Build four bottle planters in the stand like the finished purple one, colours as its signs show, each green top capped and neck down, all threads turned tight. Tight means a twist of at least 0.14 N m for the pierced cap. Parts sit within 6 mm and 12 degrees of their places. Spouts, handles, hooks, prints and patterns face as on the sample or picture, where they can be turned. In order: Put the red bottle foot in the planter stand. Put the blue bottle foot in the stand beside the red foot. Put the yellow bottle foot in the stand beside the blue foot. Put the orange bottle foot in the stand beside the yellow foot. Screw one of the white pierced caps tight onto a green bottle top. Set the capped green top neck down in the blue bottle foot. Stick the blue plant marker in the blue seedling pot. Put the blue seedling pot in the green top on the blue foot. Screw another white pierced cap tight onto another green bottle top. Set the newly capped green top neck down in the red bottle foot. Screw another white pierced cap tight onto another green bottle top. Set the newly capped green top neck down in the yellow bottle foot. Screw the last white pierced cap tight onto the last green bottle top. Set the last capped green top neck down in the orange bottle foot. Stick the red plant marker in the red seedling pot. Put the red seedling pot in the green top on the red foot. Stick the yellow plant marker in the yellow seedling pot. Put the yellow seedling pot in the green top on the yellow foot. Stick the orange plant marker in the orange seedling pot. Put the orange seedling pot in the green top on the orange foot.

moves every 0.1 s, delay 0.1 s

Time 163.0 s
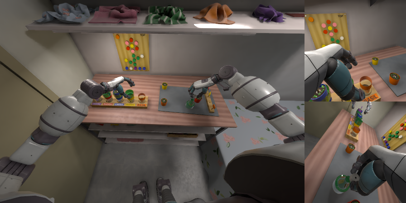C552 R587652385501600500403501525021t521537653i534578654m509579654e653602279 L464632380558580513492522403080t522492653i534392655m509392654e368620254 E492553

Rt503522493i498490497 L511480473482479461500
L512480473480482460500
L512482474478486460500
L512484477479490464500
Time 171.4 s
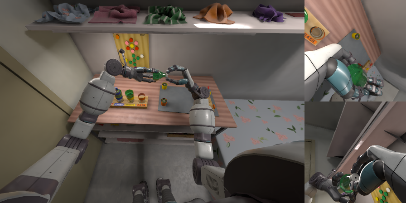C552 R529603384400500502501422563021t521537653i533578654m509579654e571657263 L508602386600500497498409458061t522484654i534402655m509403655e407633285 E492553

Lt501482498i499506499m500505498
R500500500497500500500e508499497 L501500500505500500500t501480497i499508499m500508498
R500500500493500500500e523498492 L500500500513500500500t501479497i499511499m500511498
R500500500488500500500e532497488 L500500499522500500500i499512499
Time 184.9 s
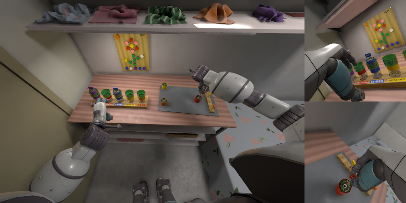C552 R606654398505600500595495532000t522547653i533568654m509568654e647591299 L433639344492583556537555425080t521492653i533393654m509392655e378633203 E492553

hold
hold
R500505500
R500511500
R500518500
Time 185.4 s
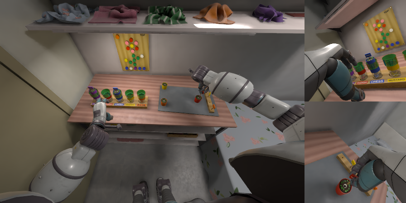C552 R606655398505600500595495532000t522547653i533568654m509568654e647592299 L433639344492583556537555425080t521492653i533393654m509392655e378633203 E492553

R500520500
R500520500
R499518500
R500516499
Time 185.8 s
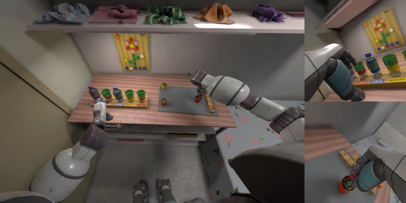C552 R606662398505600500595495532000t522547653i533568654m509568654e646594298 L433639344492583556537554425080t521492653i533393654m509392655e378633203 E492553

R500512500
R500507500
R500503500
hold
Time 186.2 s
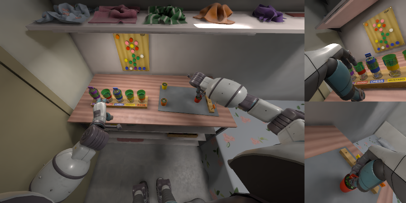C552 R606666398505600501595495531000t521547653i533568654m509568654e645596298 L433639344492583556537554425080t521492653i533393654m509392655e378633203 E492553

hold
R500501500t501510497i499495498m499495498
R500499500t501500500i500499500m500499500
R500498500t500499500i500501500m500501500
R500497500
R500495500t500500499i500501500m500501500
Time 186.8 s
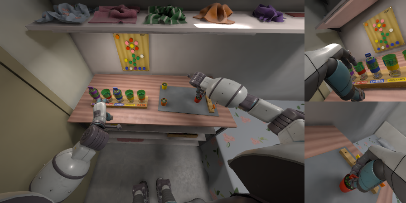C552 R606665397505600500595495532004t522545653i534569655m509569654e645596298 L433639344492583556537554425080t521492653i533393654m509392655e378633203 E492553

R500492500i500501500m500501500
R500489500500500501500t500496500i500506500m500506500
R501487500t500490501i500510500m500510500e504491501
R501488500499498501500t500487501i500512500m500512500
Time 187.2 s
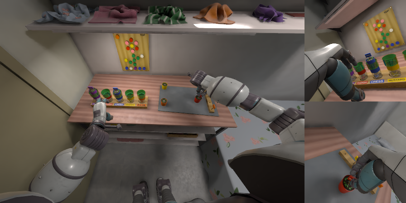C552 R606662398504600501595496532009t522543653i533573655m509572654e646595298 L433639344492583556537555425080t521492653i533393654m509392655e378633203 E492553

R500490500499495501500t500487500i500512500m500512500
R500496499499494501500t500488500i500511500m500511500
R501499500500494501500t500489500i500511500m500511500
R500502500500494501500t500489500i500511500m500511500
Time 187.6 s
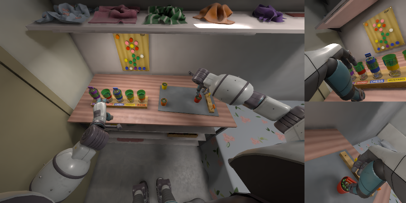C552 R606659398503600500593497538039t521528653i533587655m509587654e648592297 L433639345492583556537554425080t521492653i533393654m509392655e378633203 E492553

R500503500500494501500t500489500i500511500m500511500
R500503500499494501500t500493500i500507500
R501504501499494501500
R500504500500494501500
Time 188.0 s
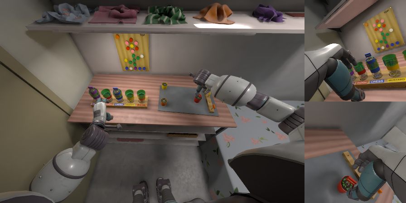C552 R606660398502600499589499545063t521516653i534599655m509599654e650591296 L433639345492583556537554425080t521492653i533393654m509392655e378633203 E492553

R500505500500494501500
R500506500500494501500
R500507500500494501500
R500505500500496501500
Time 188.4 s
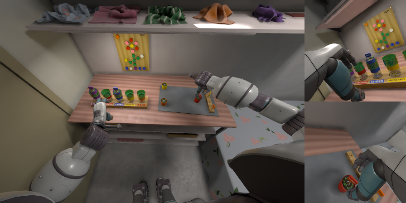C552 R606662398501600499585500553064t521516653i534599655m509600654e651590294 L433639345492583556537554425080t521492653i533393654m509392655e378633204 E492553

hold
hold
hold
Re499504498
Re496514494
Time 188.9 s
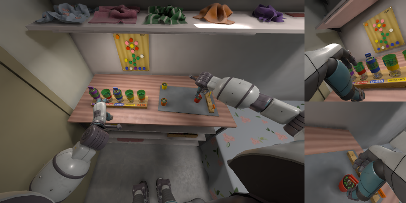C552 R606663398500600499584500555064t521516653i534599655m509600654e652589293 L433639345492583556537554425080t521492653i533393654m509392655e378633203 E492553

Re493523491
Re491527490
Re489528489
Re487529489
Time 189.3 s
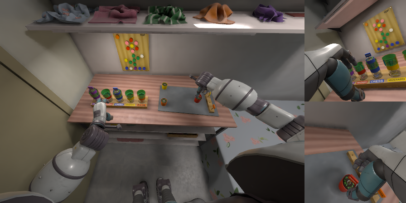C552 R606663398500600499584501555064t521516653i534599655m509600654e650597290 L433639344492583556537554425080t521492653i533393654m509392655e378633203 E492553

Re485530489
Re483532489
Re481532489
Re479532489
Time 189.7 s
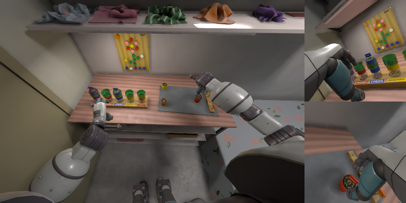C552 R606663398500600499583501555064t521516653i534599655m509600654e644609285 L433639344492583556537554425080t521492653i533393654m509392655e378633203 E492553

Re476532490
Re474532491
Re472531491
R500500500e476525493
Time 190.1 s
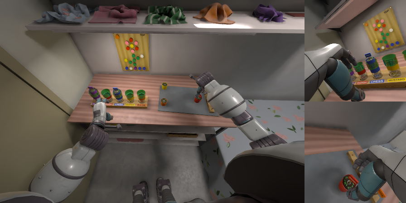C552 R606663398500600499583501555064t521516653i534599655m509600654e635622281 L433639344492583556537554425080t521492653i533393654m509392655e378633203 E492553

Re486513496
hold
hold
hold
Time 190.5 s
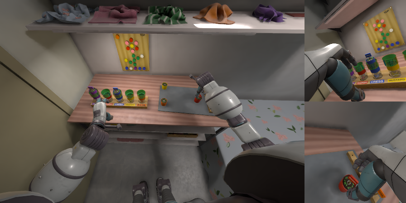C552 R606663398500600499583501555064t521516653i534599655m509600654e628628279 L433639345492583556537555425080t521492653i533393654m509392655e378633203 E492553

R500507499
R499513499
R499520499
R499519500
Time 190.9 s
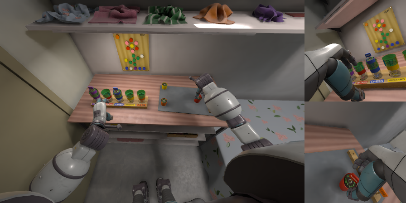C552 R605666397500600499583501555064t521516653i534599655m509600654e628629278 L433639344492583556537554425080t521492653i533393654m509392655e378633203 E492553

R500517500
R500512501
R500506500
hold
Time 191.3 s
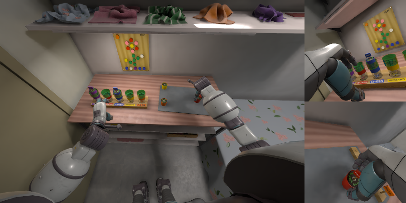C552 R605672398500600499583500555064t521516653i534599655m509600654e626631277 L433639344492583556537554425080t521492653i533393654m509392655e378633203 E492553

hold
R500500500
Rt500503500i500498500m500498500
Rt500507500i500495500m500495500
Rt500506500
Rt500505500i500495500m500495500
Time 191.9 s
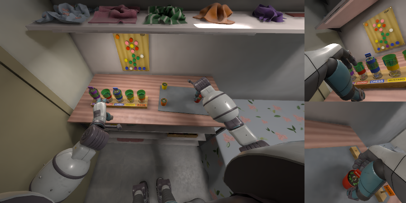C552 R605673397500600499583500555059t521518653i534598655m509598654e626631277 L433639344492583556537554425080t521492653i533393654m509392655e378633203 E492553

Rt500504500i500495500m500495500
Ri500495500m500495500
Rt500503500i500495500m500495500
Rt500499500i500500499m500495500
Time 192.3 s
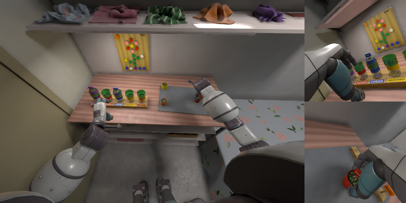C552 R605673397500600499583500555048t521523653i534592655m509592654e626631277 L433639344492583556537554425080t521492653i533393654m509392655e378633203 E492553

Rt500500499i500499500m500499500
Rt500505500i500498500
Rt501509499i500496500m500499499
Rt501511499i500495499m500497499
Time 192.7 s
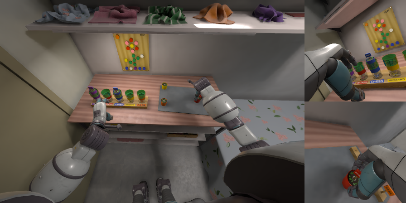C552 R605673397500600499583500555047t521523653i534591655m509590655e626631277 L433639344492583556537554425080t521492653i533393654m509392655e378633203 E492553

R500499500m500496499
R500492500t500510499i499494499m500495499
R500483500
R499470501e506492508
R494460503500499500500t501510498e506490513
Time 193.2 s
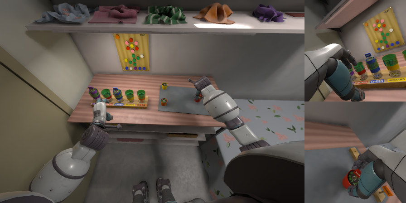C552 R605669397500600499584500555045t521524653i534590655m509589654e627630277 L433639344492583556537554425080t521492653i533393654m509392655e378633203 E492553

R480455509500496500500e498491522
R463459515499493500500e487494530
R447470521499491500500e477498536
R439482524500490500500e470501536
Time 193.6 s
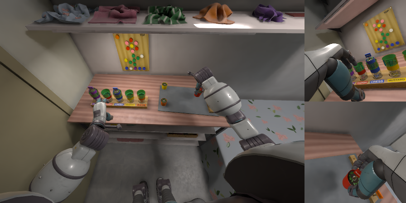C552 R597653401500600499581500559045t521524653i534590655m509589654e626627285 L432639345491582556537555425080t521492653i533393654m509392655e378633204 E492553

R436490525500489500500e466502535
R437489526500488500500e465500535
R437489526500488500500e464498534
R436490525500489501500e463498532
